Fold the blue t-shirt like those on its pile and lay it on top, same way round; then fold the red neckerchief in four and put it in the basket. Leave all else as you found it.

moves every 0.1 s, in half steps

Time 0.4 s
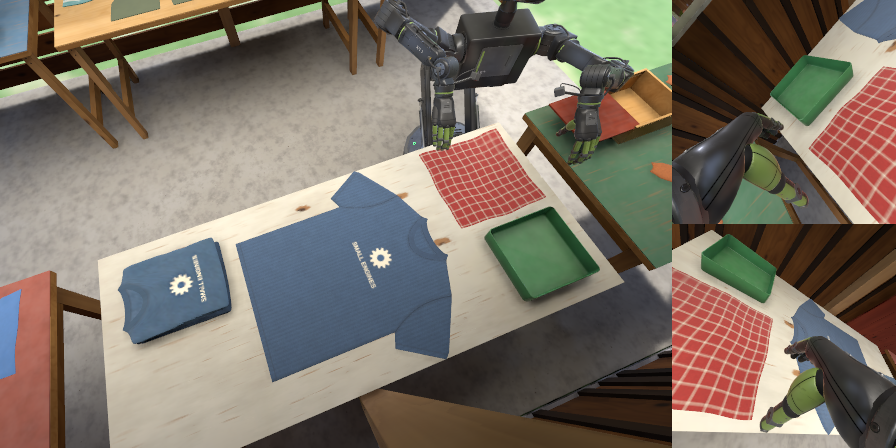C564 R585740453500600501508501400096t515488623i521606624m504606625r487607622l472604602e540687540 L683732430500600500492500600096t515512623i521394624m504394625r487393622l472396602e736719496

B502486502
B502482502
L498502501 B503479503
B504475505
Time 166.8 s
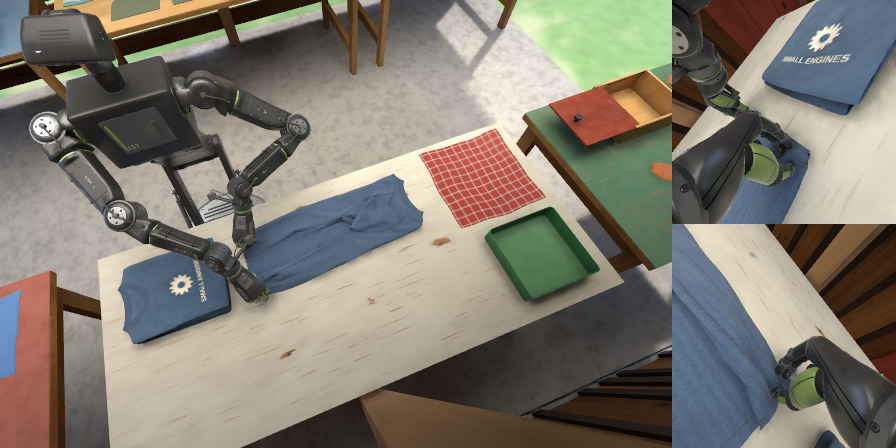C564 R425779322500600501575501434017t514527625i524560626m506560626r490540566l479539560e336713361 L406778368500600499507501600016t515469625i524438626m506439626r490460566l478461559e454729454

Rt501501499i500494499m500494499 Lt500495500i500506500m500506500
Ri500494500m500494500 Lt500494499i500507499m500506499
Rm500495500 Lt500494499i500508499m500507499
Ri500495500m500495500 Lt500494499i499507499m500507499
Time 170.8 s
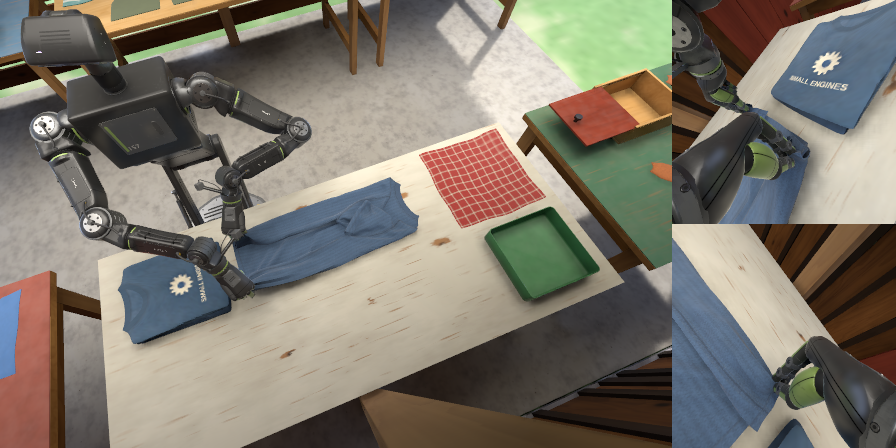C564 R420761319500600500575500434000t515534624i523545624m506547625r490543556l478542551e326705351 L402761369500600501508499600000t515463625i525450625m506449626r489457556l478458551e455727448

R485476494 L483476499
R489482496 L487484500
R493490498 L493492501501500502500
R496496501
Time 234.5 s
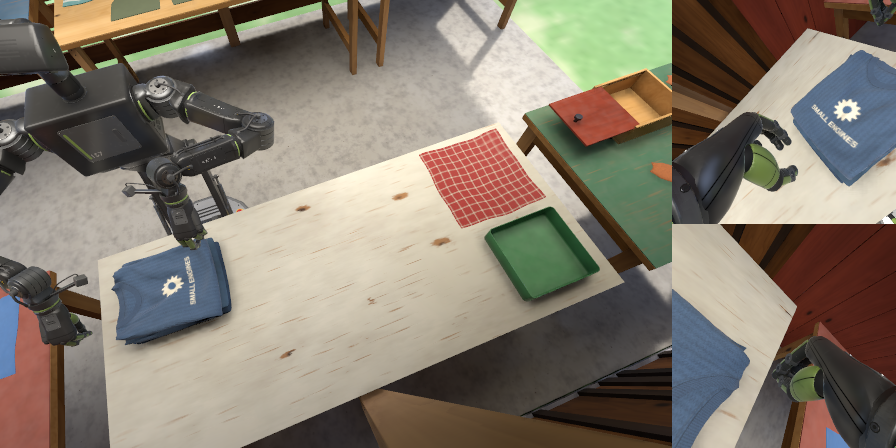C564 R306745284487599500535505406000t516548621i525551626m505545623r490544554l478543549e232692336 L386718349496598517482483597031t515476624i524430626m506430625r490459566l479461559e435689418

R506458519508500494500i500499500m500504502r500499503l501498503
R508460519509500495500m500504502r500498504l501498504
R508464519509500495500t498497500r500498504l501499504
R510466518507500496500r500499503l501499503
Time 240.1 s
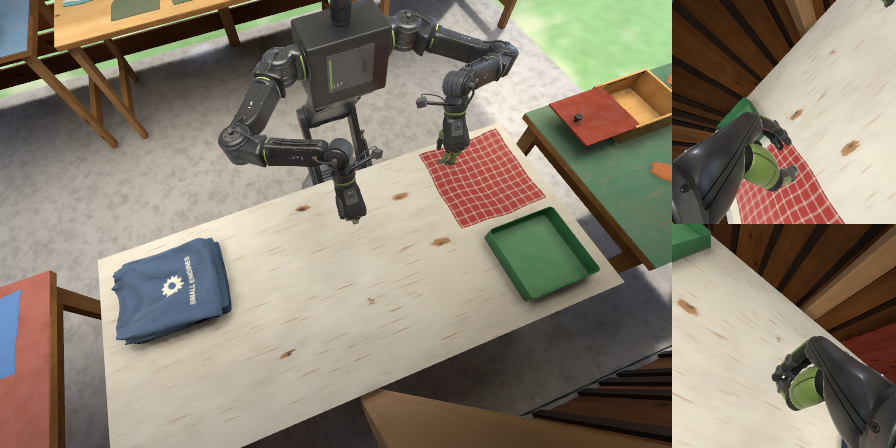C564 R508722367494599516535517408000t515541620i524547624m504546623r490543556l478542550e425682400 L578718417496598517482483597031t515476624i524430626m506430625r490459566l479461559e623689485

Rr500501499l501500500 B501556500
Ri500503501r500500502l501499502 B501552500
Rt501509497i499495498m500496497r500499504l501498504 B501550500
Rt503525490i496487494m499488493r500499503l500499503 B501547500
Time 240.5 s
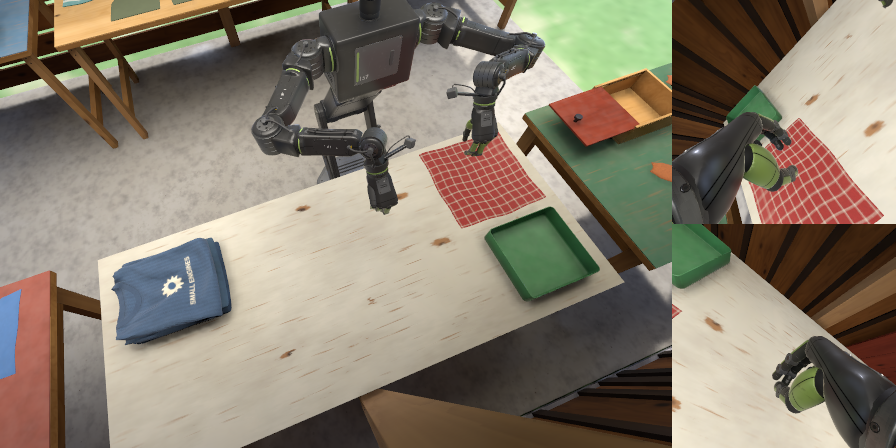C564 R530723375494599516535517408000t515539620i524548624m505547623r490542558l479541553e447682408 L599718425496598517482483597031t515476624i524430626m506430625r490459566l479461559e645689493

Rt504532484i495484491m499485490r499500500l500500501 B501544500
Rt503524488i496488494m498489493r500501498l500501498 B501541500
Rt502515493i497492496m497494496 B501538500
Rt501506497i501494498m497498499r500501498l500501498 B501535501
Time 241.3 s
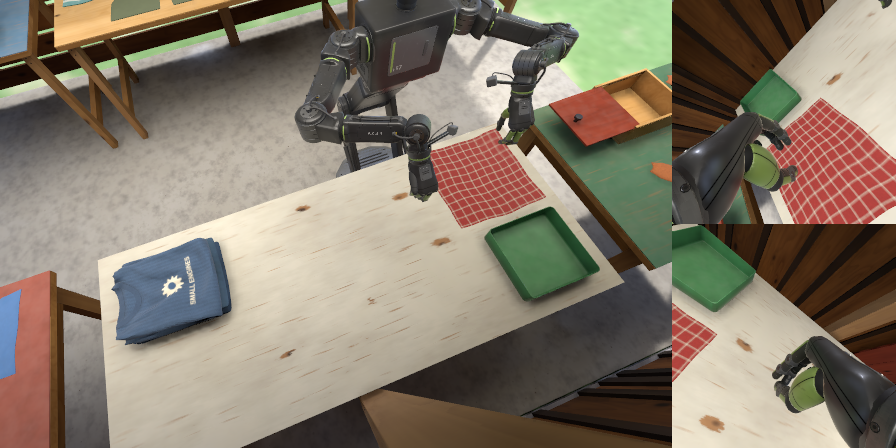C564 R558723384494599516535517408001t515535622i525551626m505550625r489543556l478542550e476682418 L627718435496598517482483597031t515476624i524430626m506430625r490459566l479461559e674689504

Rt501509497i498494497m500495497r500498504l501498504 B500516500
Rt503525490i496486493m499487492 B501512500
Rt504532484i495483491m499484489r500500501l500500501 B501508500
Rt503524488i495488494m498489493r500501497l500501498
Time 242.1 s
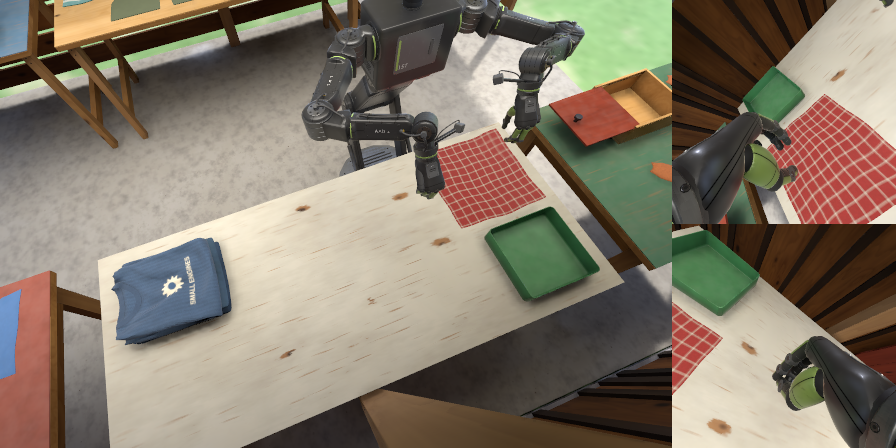C564 R562723386494599516535517408000t515542619i524549625m504547623r490543556l478542550e481682420 L631718436496598517482483597031t515476624i524430626m506430625r490459566l479461559e679689505

Rr500501500l501500500
Rr500499502l501499502
Rt501512496i498493497m499494497r500498504l501498504
Rt504528488i495485493m499487492l501499502
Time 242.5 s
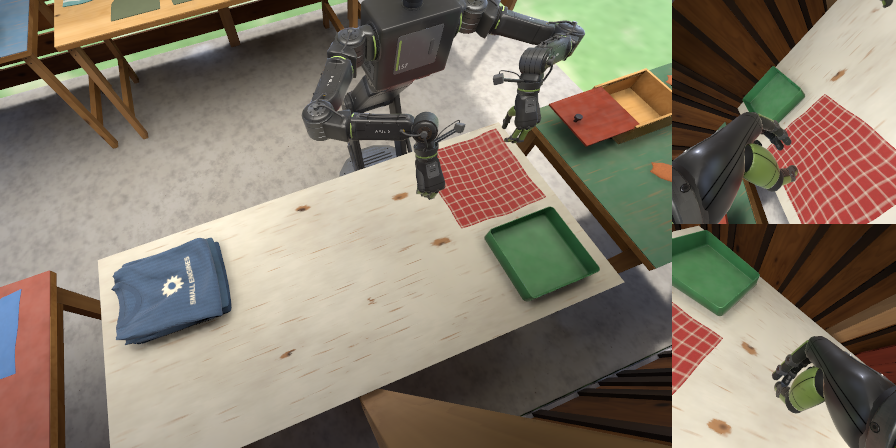C564 R562723386494599516535517408000t515539620i524547625m504547624r490542558l478541553e481682420 L631718436496598517482483597031t515476624i524430626m506430625r490459566l479461559e679689505

Rt505532485i495484491m499485490r499500500
Rt503522489i496489494m499489493r500500498l500500498 Lt500499500i500501500m500501500
R502502509500498500500t502516492i497493496m498493495l500500499 L500504497500502500500t500497499i500503499m500502499
R507506520499494498500t500500499i503506501m498506500r500499502l500500502 L505506490500506500500t501492499i499505499m500504499r500500498l500500499
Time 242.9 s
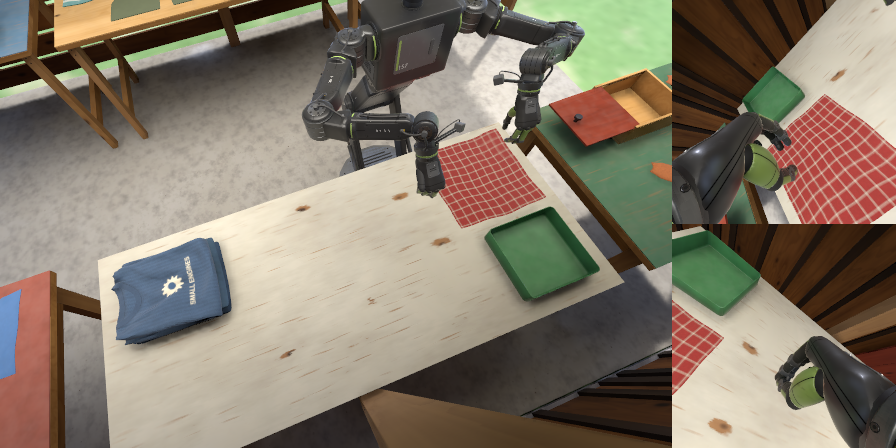C564 R562723387494599516536517408000t516544619i521549625m507546623r490542557l478541552e481682420 L631718435497598517483483597028t515475624i524432625m506431625r490459566l479461559e679689505

R513512537499488498500t499483503i505516503m499520504r500499505l500499504 L509512482497510500500t500500501i500501500m500501500r500501500l500500501
R517516548499482498500t498477504i503521502m499521504l501498507 L512518474497514500500t500502501i500498501m500499501r500500501
R526520562496478498500t498480504i501517501m499519503 L516522466496520501500
R532526572496474498500i500508499m499509500r500500502 L519526458494524500500i500499500
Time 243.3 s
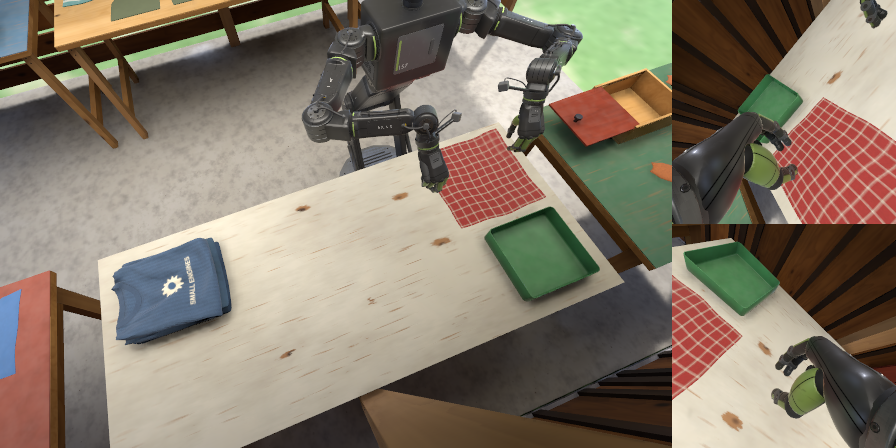C564 R567727398493599512549514414031t514524623i525570627m506569627r490541562l479539559e481684420 L635722428498599515495485599029t515475625i524431626m506431626r490460566l478461560e679691505

R536530580497470497500t500498501m500503499r500500502 L518532456494526500500
R536530580497470497500i499500499r500500502 L516534457494526500500
R537530578497472497500t501501501i500499500r500500502 L516534460494526500500
R539532577497470497500i500499500r500500502e525516495 L517534462494526500500
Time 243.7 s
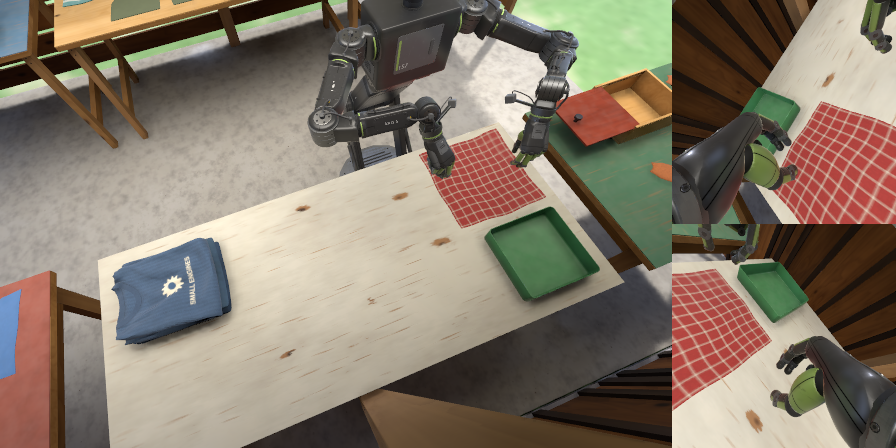C564 R575733415493599509568511427032t515523624i524570626m506570626r490541565l479539559e484688419 L639729419501599512515488598029t515475625i524431625m506431626r490460566l478461560e678695503

R539532577497470497500i500499500m500499500e529512494 L516534463494526500500
R539532574497470497500t500501500 L514534467494526500500
R541532573497470497500t500501500i499499499 L512538471494526500500
R543532573496470495500 L510536471494526500500
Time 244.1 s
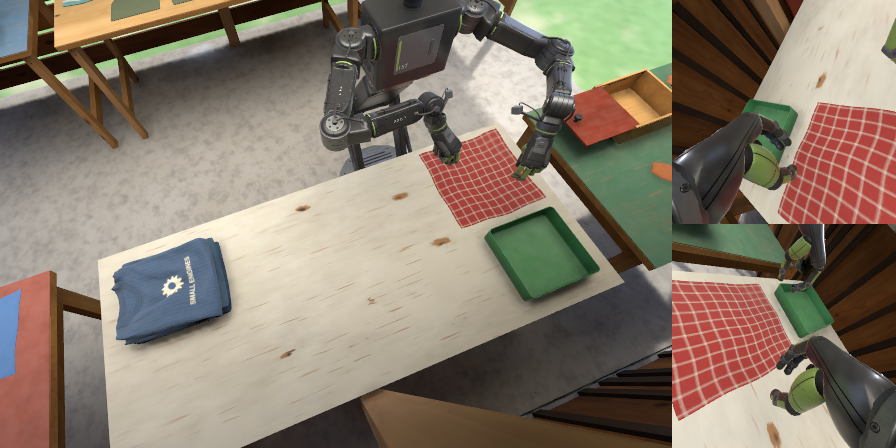C564 R584740431493600505583508444030t515524624i524569625m506569626r490541566l479539559e492692418 L642737411503600508534491594029t515475625i524431625m506431626r490460566l478461560e675699500

R545534572496472495500 L509538474496526501500
R548534572497472497500 L508538475496526501500
R549532571499472496500 L508536475496526501500
R551532572499472496500e562520505 L508538475496526501500
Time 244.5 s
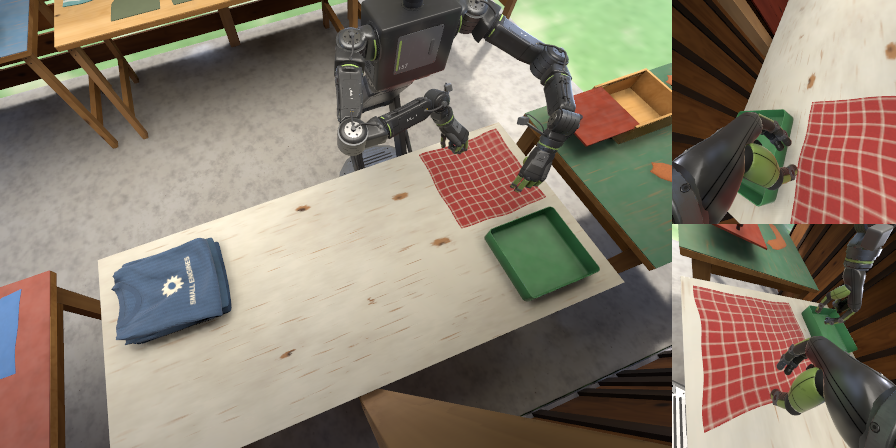C564 R595747446495600502593505463030t515524624i524569625m506569626r490541566l479539559e504698418 L644745405503600505553494585029t515475625i524431625m506431626r490460566l478461560e672703496

R553532573499474496500 L506540476497526503500
R555534571499472496500 L505540478497526503500
R552538568499472496500 L503542482496526501500
R550538562499472496500 L501546483496526501500
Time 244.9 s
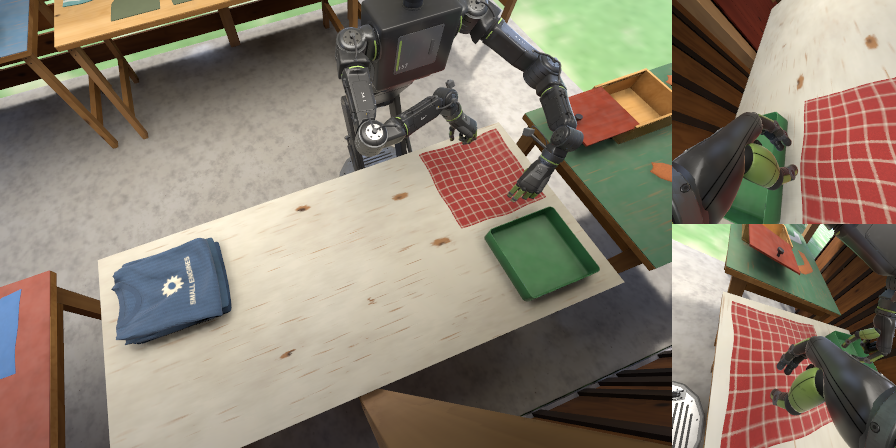C564 R607755461498600500599502484030t515524624i524569625m506569626r490541566l479539559e519704421 L645754400501600502568498573029t515475625i524431625m506431626r490460566l478461560e667707490

R546542558499472496500 L501550489496526501500
R543548550499474496500 L500552494497526503500
R534552540500476497500 L500554497498520501500
R525552529502482499500e524520516 L497552500499514498500
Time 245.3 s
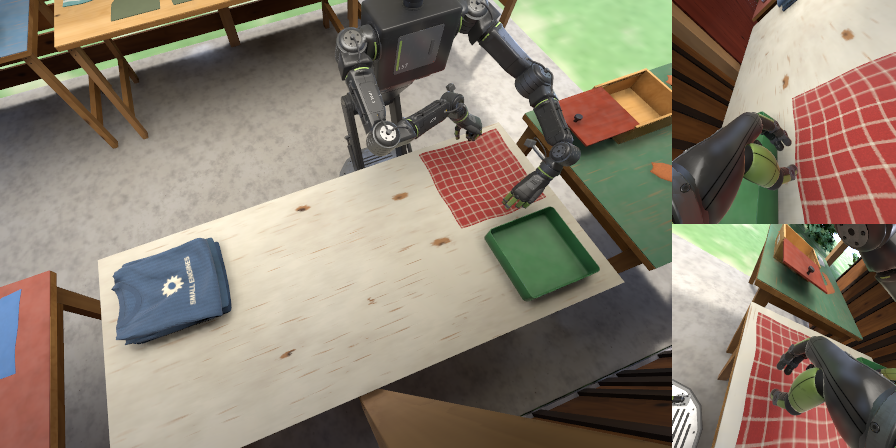C564 R616765471499600500600501503030t515524624i524569625m506569626r490541566l479539559e528710425 L645766398500600500580500561029t515475625i524431625m506431626r490460566l478461560e660711484

R517548520502488499500 L498546501499508498500
R510536512499492498500 L500536503500504500500
R505522506499494498500 L498520501500502500500
R500510503 L497508503
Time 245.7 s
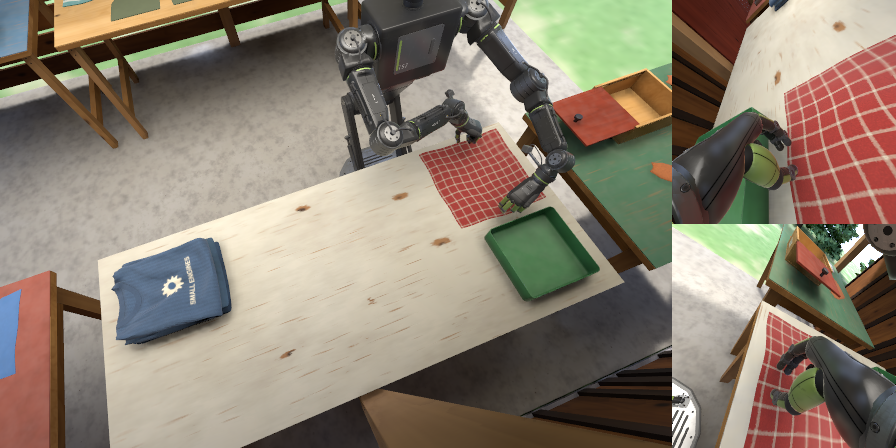C564 R619772473500600500600500509030t515524624i524569625m506569626r490541566l479539559e531713428 L645772398500600500581500558029t515475625i524431625m506431626r490460566l478461560e656713482

hold
L498500501
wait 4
L498498501
hold
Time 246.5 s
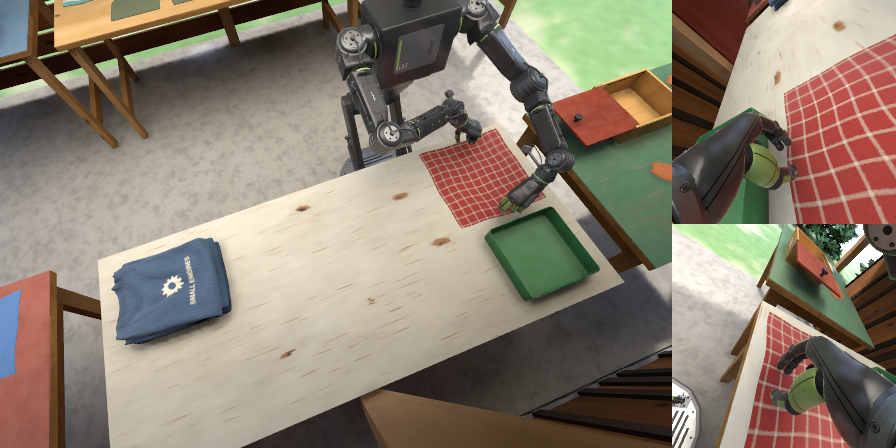C564 R618772473500600500600500509030t515524624i524569625m506569626r490541566l479539559e531713428 L645772398500600500581500558029t515475625i524431625m506431626r490460566l478461560e656714482

hold
hold
R498508501 L497506500
R500518503 L497516500
R500526506 L496524498500502500500
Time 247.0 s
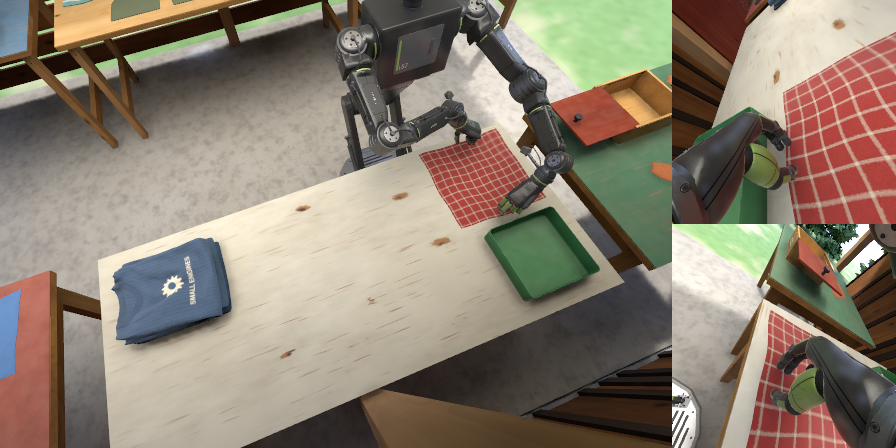C564 R619774473500600500600500509030t515524624i524569625m506569626r490541566l479539559e531714428 L645774397500600500582500558029t515475625i524431625m506431626r490460566l478461560e655714481

R501526504 L497526500
R501526504 L497524500
R501526504 L497524500500500497500
R500520506 L497518500
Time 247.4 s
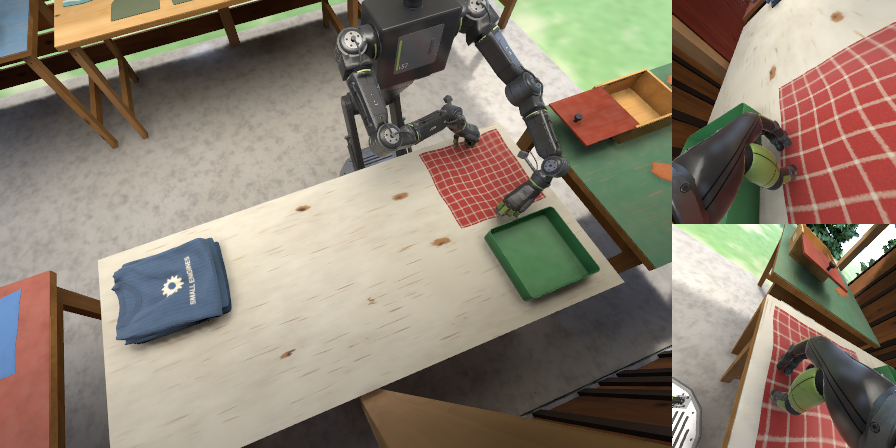C564 R619780474500600500600500509030t515524624i524569625m506569625r490541566l479539559e531718430 L644779397500600500582500557028t515476625i523433625m506432625r490460566l478461560e652715479

R498512504502500499500 L498514501
R498510501t501501500
Rm501500500 L500510503i500497501
R498508501 L500510503500500500500
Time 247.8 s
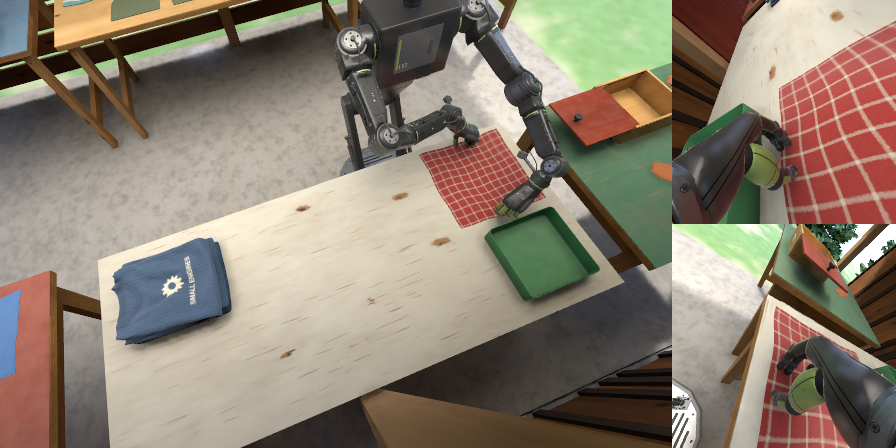C564 R619780474500600500600500509030t514524624i523569625m506568625r490541566l479539559e531718431 L644779397500600500582500557028t515476625i523433625m506432625r490460566l478461560e651715479

Rm501501500
R498506501 L500508503t499498500i501496501m500498501
Rt502502500 Lt499498500
R498506501500500500500m500499500 L500508503t499498499i501496501
Rt502506499i500498500m499497499r500500499l500501499 Li500495501m500498500
Rt502511498i500496499m499495498r500500497l500500498
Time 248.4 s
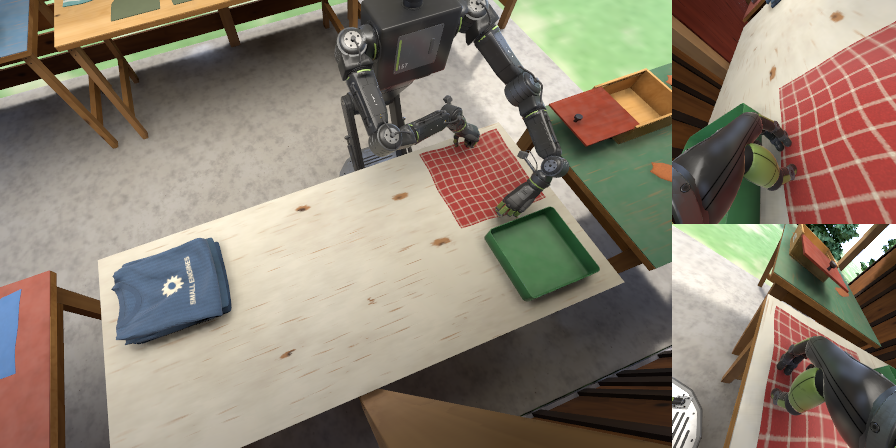C564 R619780475500600500600500509026t515527624i523568625m506567625r490541565l479539559e531718431 L644779397500600499582500557027t515474624i524432625m506431625r490460566l478461560e652715479

Rt502511497i500495499m500495498l501500497 Lt500501500m500497500
Rt501507499m500497500r500500497l501500497 Li501495501
Rt500500501i500499501m500499501r500500497
Rt499496502i500501501m500501501l500500498 Li501497501
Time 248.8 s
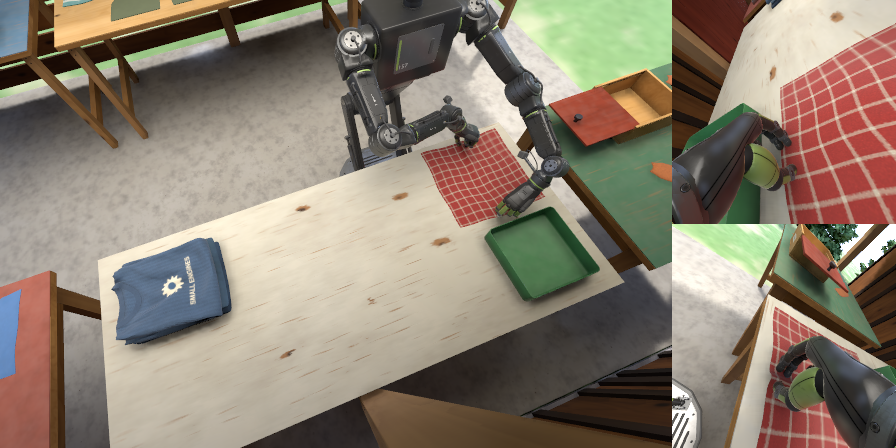C564 R619780475500600500600499509015t516534623i523564624m506563624r490540561l479539556e531719431 L645779397500600499582501557029t515475624i524432625m506429625r490460566l478461560e652715479

Rt500507498i499495499m500495498r500501498l500501498 Lt500496500i500504500m500504500
R497506500t502522492i498488497m500488496r500501498
Rt504531485i498483494m499483493r500501498l500501498 Li500505500m500505500
R497506500i498486495r500501497 Lt500497500i500505500m500505500
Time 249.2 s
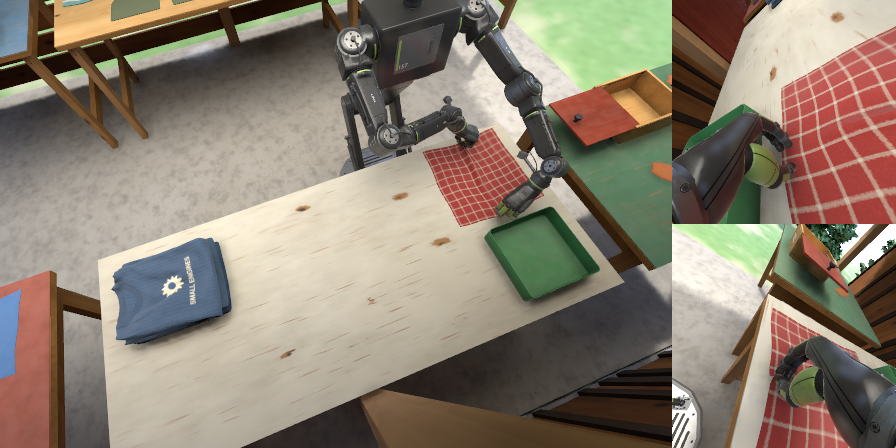C564 R619780475500600500600500509000t516545619i523558623m506555622r490541559l479540553e531719431 L644779396500600499582501557021t515471624i524436625m506434625r490460566l478461560e652715479

Rt503522488i499486495m499488495l500501498 Lt500497500i500505500m500505500
R497506500 Li500505500m500505500
Rt503522488i498485495m500488495r499501498 Lt500497500i500505500m500505500
R498508501t503523488m500487494l500501499 Lt500497500i500505500m500505500
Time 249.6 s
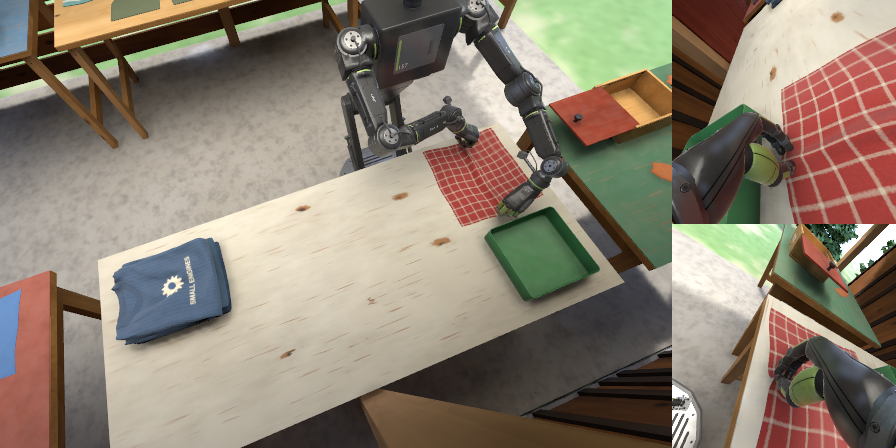C564 R619780475501600501600499509000t516545620i524556623m506554622r490542557l478541552e531719431 L644779396500600499582501557012t515468624i524442625m506440625r490460566l478461560e652715479

Rt503524487i497486494 Lt500496500i500505500m500505500
Rt503525487i497485494m498487494 Lt500496500i500505500m500505500
R497508500 Lt500496500i500505500m500505500
R497506500m497486493 Lt500495500i500506500m500505500
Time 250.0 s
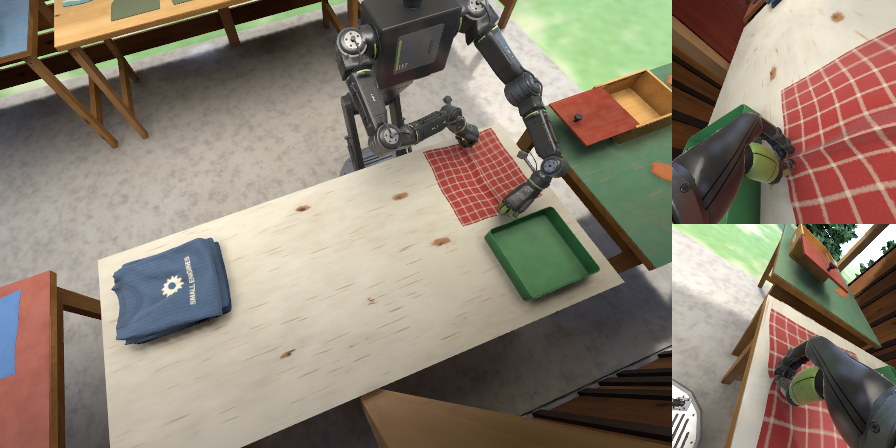C564 R619780475501600501600499509000t516546620i523555624m505554623r490543556l478542551e531719431 L644778396500600499582501557005t515466625i524447626m506445626r490460566l478461560e652715479

Rt504526485i497484493m499485492 Lt500494500i500506499m500506500
Lt500493499i499506498m500506499
Lt500498499m500506499
Rt504526485i495486494m500485492 Lt501487496i497506498m499505497r500500499l501500499
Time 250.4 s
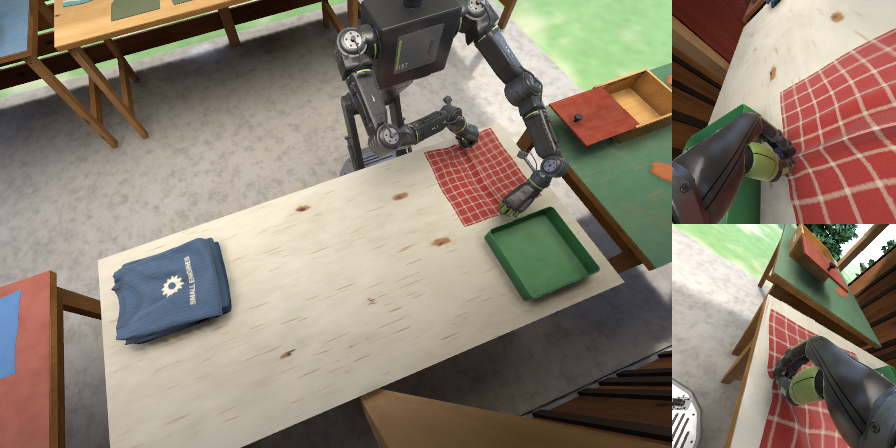C564 R619780475501600501600499509000t516546620i526553623m505554623r490543556l478542551e531719431 L644778397500600499582500557001t514466625i525450625m507450626r490460566l478461560e652715479

Lt503472489i495513495m498511493r500500497l501500497
R497508500 Lt506460480i493519491m498516489
Rt505527485i496485493 Lt507461479i494521490m499516490r500500497
Lt507469482i495517491m500514491r500500497l500500497
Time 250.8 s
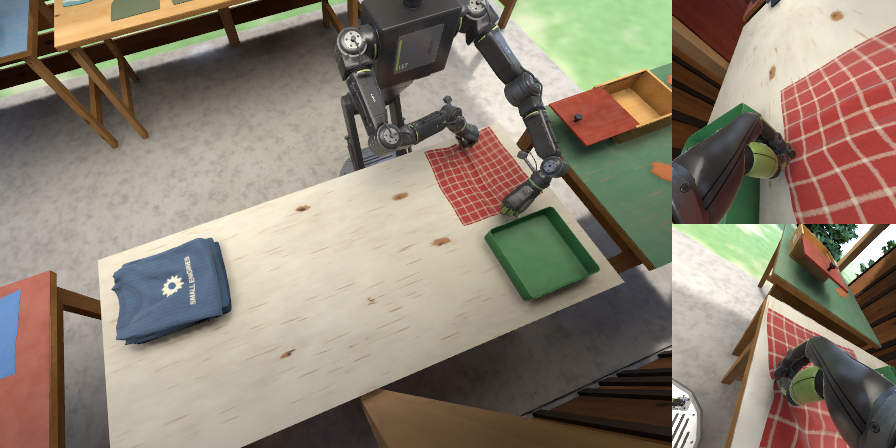C564 R619780475501600501600499509000t515546621i523553624m504553623r490543556l478542551e531719431 L644779397500600500582500557000t514453622i523454624m505453623r490460563l479461557e652715479

Lm499515491r500500497
R499506498m501485492 Lr500500497
L503508503r500500497l501499498
Ll501499498
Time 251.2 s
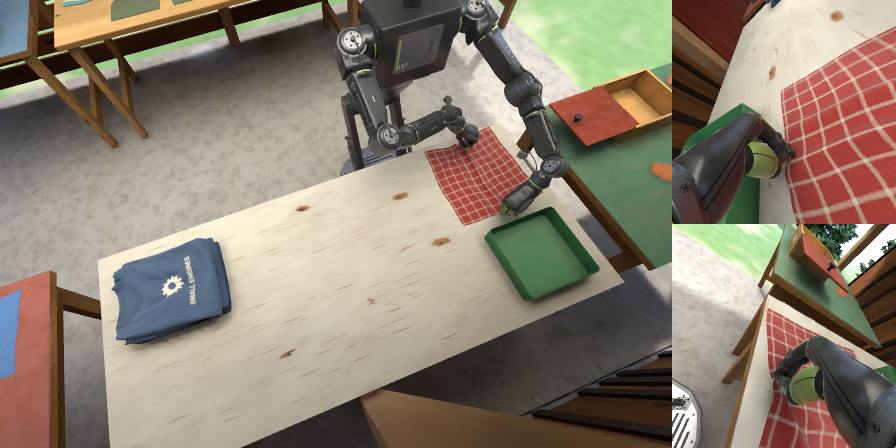C564 R619780475500600501600499509000t516546621i523554624m506553624r490543556l478542551e531719431 L644779397500600500582500557000t515453622i523454624m506453624r490460559l479460554e651715479

R497508500 Lr500499497l500499498
Ll500500498
Ll500499498
Lr499499499
Ll500499499
Lr499499499
Lr500499499
Lr500498499
hold
Lr500499500
hold
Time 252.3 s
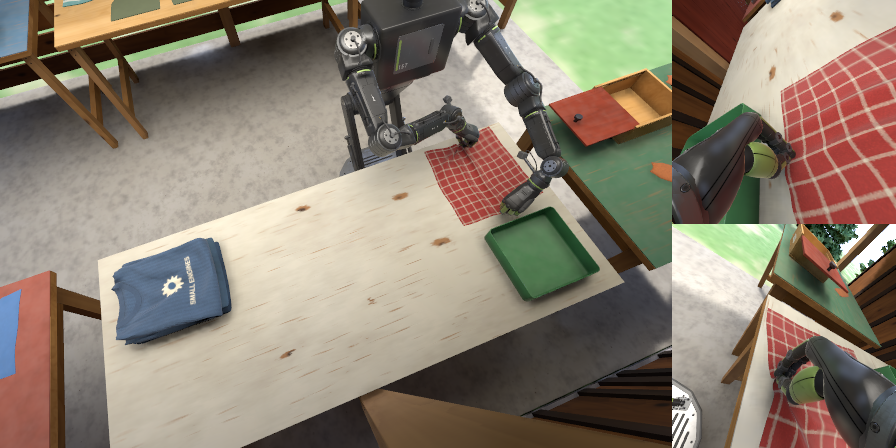C564 R619780475501600500600499509000t516546621i523554624m506554624r490543556l478542551e531719431 L644779397500600500582500557000t515453622i523454624m506453624r490457556l478458551e651715479

R499502498 L503504503
R499496498 L503498503
R499486498m499484491 L503486503
R498474501 L500474503
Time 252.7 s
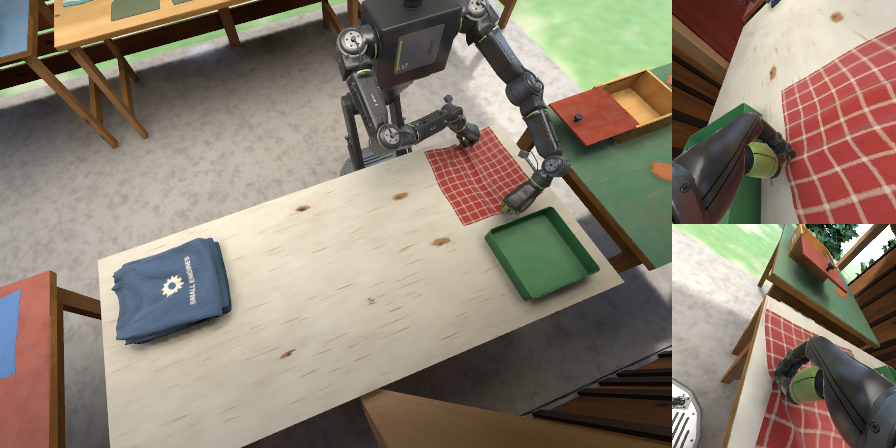C564 R619778474500600500600500509000t515546621i523554624m505553624r490543556l478542551e531718430 L645777397500600500582500557000t515453622i523454624m506453624r490457556l478458551e652715480

R498466504 L498464501
R497460503 L501460502
R498454501498500501500 L503454503500498500500
R500452500 L501450502t505474485i496512493m499512492r500499499l500499499
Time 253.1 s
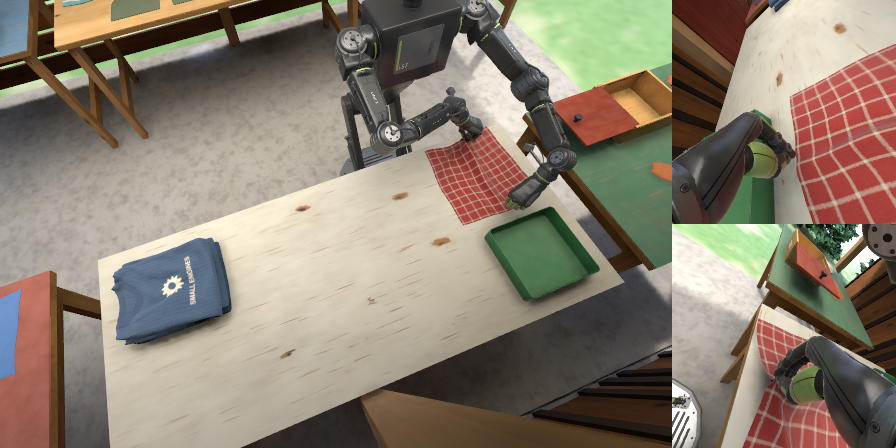C564 R619769474500600500600501509000t515546621i523554624m505553624r490543556l478542551e532714428 L645768397501600500582500558000t515453622i523454624m506453624r490457556l478458551e656713482

R501450502 L503448503t503482490i498508496m499508495r500499498l500499498
R500450503e507466489 L503450503t501490495i500503498m499504498
R500450503e508466491 L504452502t500499498i501500500m499500500r499499498l500499498
R501450504e510468494 L504450502t499505501i500496502m500497502r499500499l499500500
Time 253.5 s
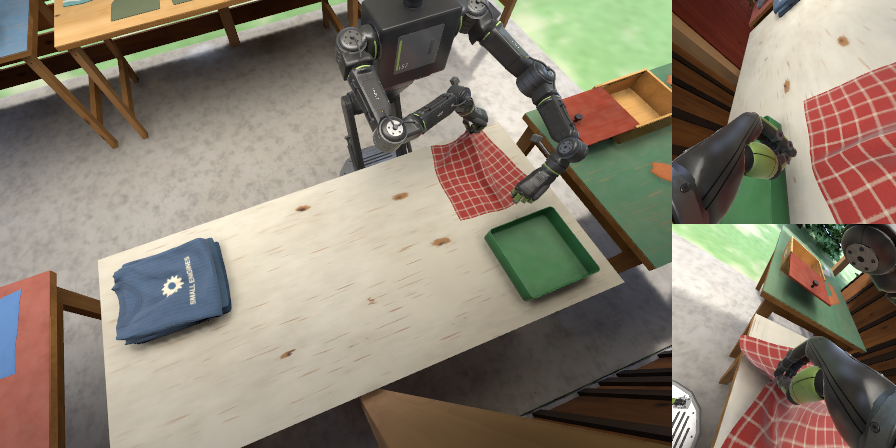C564 R619758474499600500600501509000t515546621i523554624m505553624r490543556l478542551e534707426 L647757397501600500582500558000t515454621i525452625m504452624r490456554l478457549e660709483

R503452503e508470494 L505452503t499505501r500501502l501501502
R503450503 L507450505r500502504l501502504
R503450503 L507452505t499503500r500502505l502502504
R504452505 L505450503l501501503
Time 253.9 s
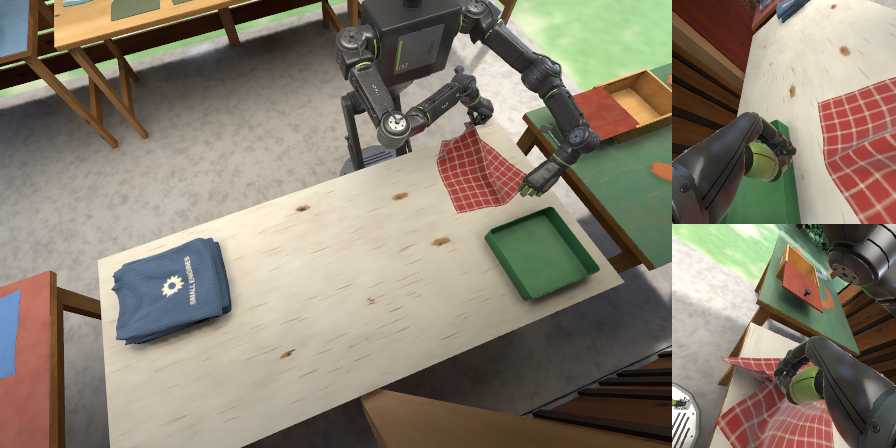C564 R621746475499600500600501509000t515546621i523554624m505553624r490543556l478542551e536700425 L648746398501600500582500558000t515457622i525449626m505451625r490458558l478459553e662704483

R505452503 L505452503r500501502l501501502
R507452505 L508454504t499501500i500501500
R504460505 L507460505r500500501l500500501
R504466505 L505466503t501486494i497508496m499507496r500500501l500500501e506476498
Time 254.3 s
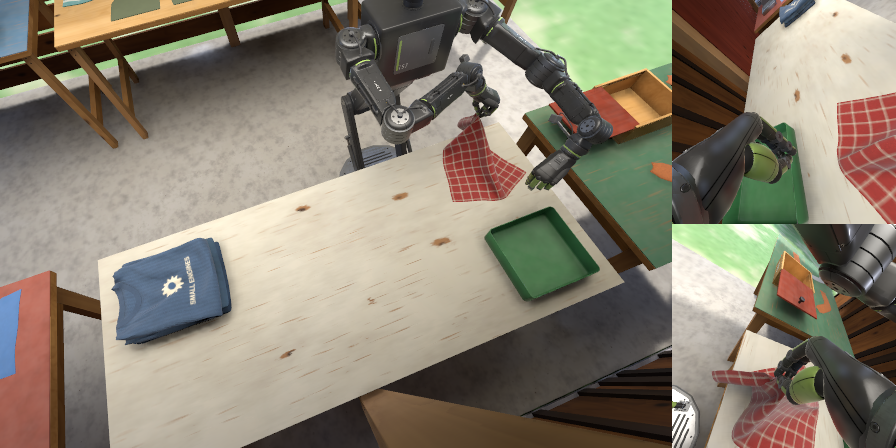C564 R622737476499600500600501509000t515546621i523554624m505553624r490543556l478542551e538694425 L650736399501600500582500558000t515458622i525451625m505450625r490459560l478460554e663700483

R503474503 L503474503t503473487i494514493m498513492r500499500l500499500
R501480502 L503480503t503472485i495514493m499514491r500499497l500499498
R500490503 L501490502t502482491i497507496m499508495
L500496500t501490495i500503499m496504498l500499498
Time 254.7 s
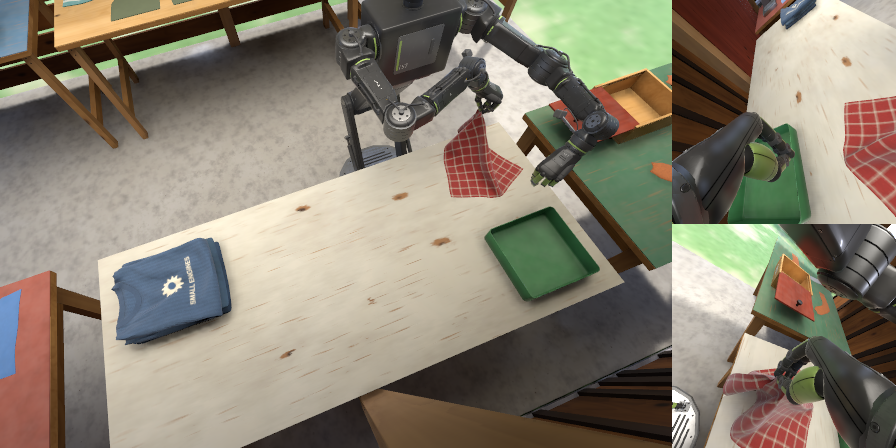C564 R623733476499600500600501509000t515546621i523554624m505553624r490543556l478542551e539692425 L651733399501600500582500558000t513454620i523454624m504451625r490458558l478459553e664697483

R498500501 Lt501499499i503500500m497500500r500499498l500499498
L497500503t500506502i502496502m502497502r500499498l500499498
Lr500500499l501500500
Lr500501502l501501502
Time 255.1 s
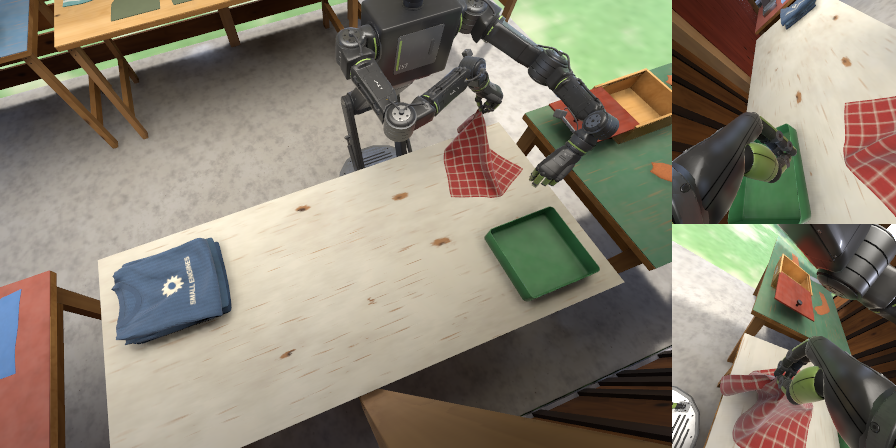C564 R623733476499600500600501509000t515546621i523554624m505553624r490543556l478542551e539692425 L651733399501600500582500558000t514456621i526451625m504449626r490457556l478458551e664697483

Lr500501503
Lt499501500i499501500m500501499r500501503l501501503
Lt501486493i497508497m499508495
Lt503473485i494515493m499514491l500500501
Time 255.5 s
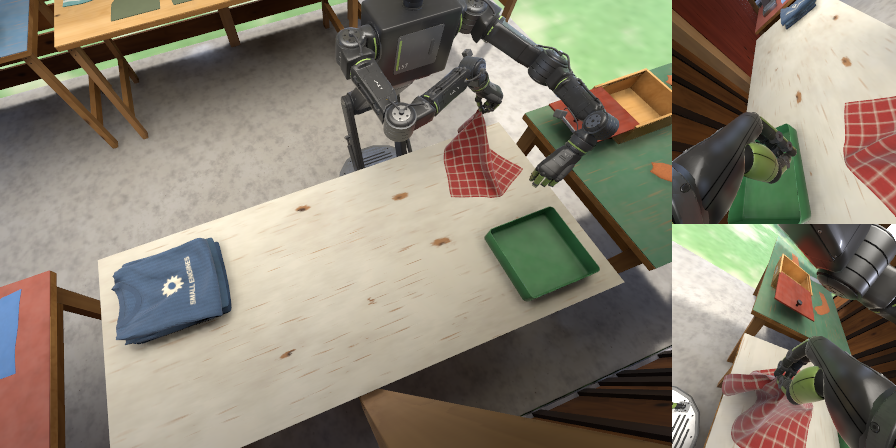C564 R623733476499600500600501509000t515546621i523554624m505553624r490543556l478542551e539692425 L651733399501600500582500558000t514454620i525453625m503451625r490458560l479459554e664697483

Lt504471483i494515492m499515490r500499498l500499498
Lt502482490i498510495m500511493
Lt501489494i503508497m495507497r500499497
Lt500498498i501502500m495503499r500499498l500499498
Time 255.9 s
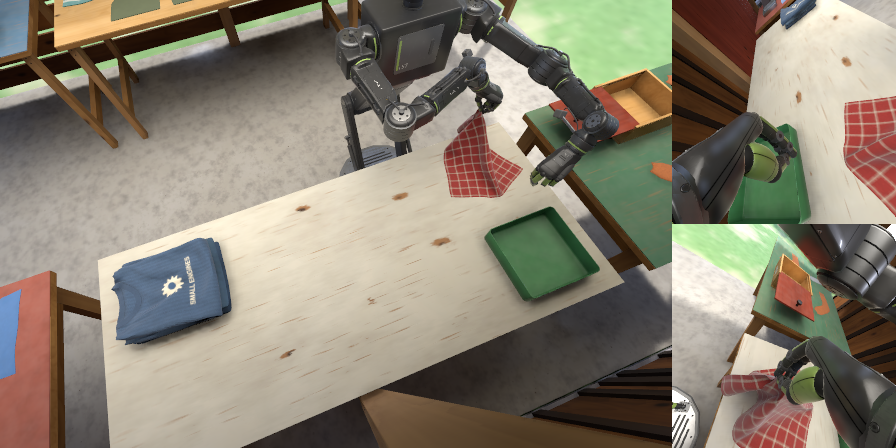C564 R623733476499600500600501509000t515546621i523554624m505553624r490543556l478542551e539692425 L651733399501600500582500558000t514453619i525454624m506450625r490457557l478458552e664697483

Lt498506501i500495502m496498502r500499498
Lt499507501l500500499
Lr500501501l501501501
Lt500501501i499500500m500501499r500502503l501502503
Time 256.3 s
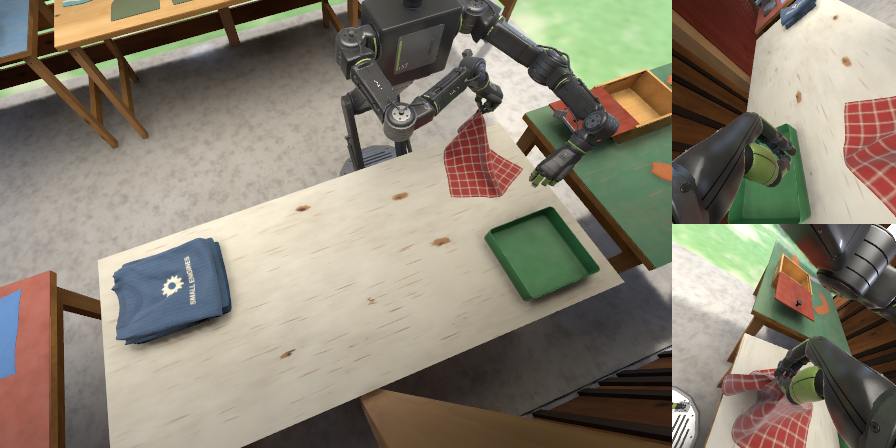C564 R623733476499600500600501509000t515546621i523554624m505553624r490543556l478542551e539692425 L651733399501600500582500558000t513460620i525450626m504448627r490457557l478459551e664697483

Lt503485495i497508497m500509495
Lt501501502i500499501m501499500
Lt501504503i502494502
Lt500516505i503481504m502488504r500502505l501501501
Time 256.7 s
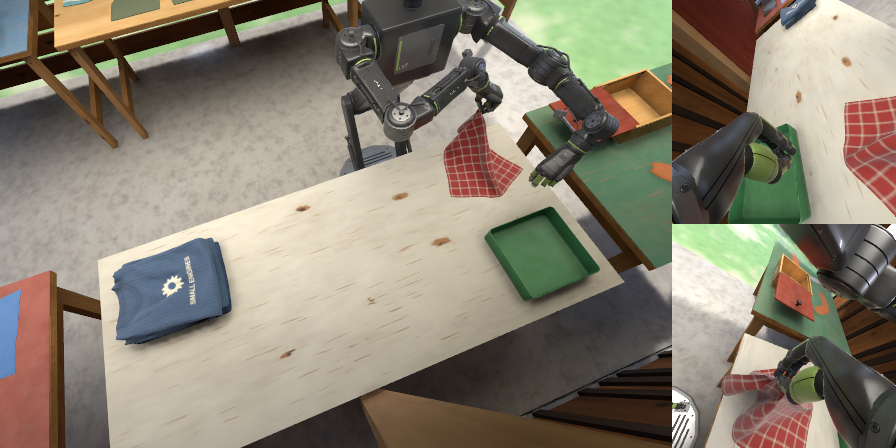C564 R623733476499600500600501509000t515546621i523554624m505553624r490543556l478542551e539692425 L651733399501600500582500558000t514459622i526447626m505448627r490459559l479460554e664697483

Lt499534505i502464503m501476504r499502530l503506513
Lt500542502i498458500m500458502r496475557l501496540
Lt501541498i496465497m498459498r497444557l495463553
Li495476495r498433532l490432535
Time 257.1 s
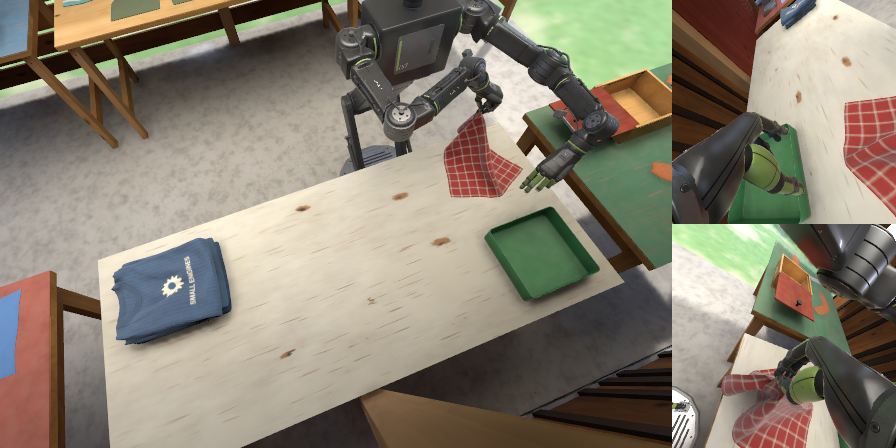C564 R623733476499600500600501509000t515546621i523554624m505553624r490543556l478542551e539692425 L651733399501600500582500558086t514505625i524404627m504404629r487425622l479444604e664697483

Li496486496m499489497l494443511
Lm500492498l495468494
Lm500495498r500494498l499489495
R498502501 L497502503t500490501i500511501m500507498r500510499l500509504
